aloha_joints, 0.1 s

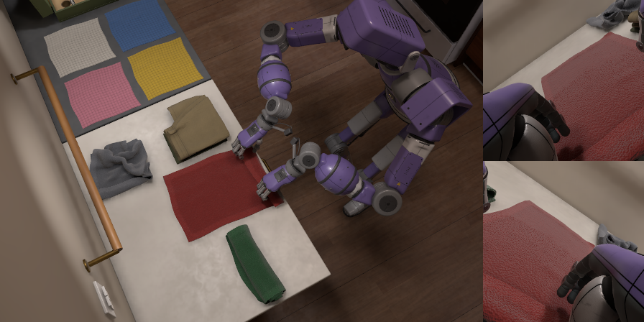R joints 99 37 -84 107 30 -73 77, 581 -77 848, 13 4 -99, 99 0 13, 40, tips 15 19 124, 21 74 125, 4 75 125, -12 75 122. L joints 73 28 -49 108 17 -83 53, 580 81 848, 13 -3 -99, -99 0 -13, 41, tips 15 -19 124, 21 -74 125, 4 -74 126, -13 -75 122. Torso joints 375. Base. Camera 961 620 2415, -20 -39 -90, -89 46 0
[1.266, 0.491, -0.857, 1.880, 0.301, -1.454, 0.917, 0.42, 0.015, -0.019, 0.124, 0.021, -0.074, 0.125, 0.004, -0.074, 0.126, -0.013, -0.075, 0.122, 1.729, 0.651, -1.460, 1.871, 0.520, -1.271, 1.339, 0.42, 0.015, 0.019, 0.124, 0.021, 0.074, 0.125, 0.004, 0.075, 0.125, -0.012, 0.075, 0.122, 0.375, 0.000, 0.000, 0.000]

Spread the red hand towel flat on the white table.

[1.246, 0.504, -0.852, 1.934, 0.309, -1.495, 0.929, 0.42, 0.015, -0.018, 0.124, 0.021, -0.075, 0.125, 0.004, -0.075, 0.125, -0.013, -0.075, 0.122, 1.720, 0.667, -1.456, 1.924, 0.525, -1.307, 1.354, 0.42, 0.015, 0.019, 0.124, 0.021, 0.075, 0.125, 0.004, 0.075, 0.125, -0.012, 0.074, 0.122, 0.375, 0.000, 0.000, 0.000]
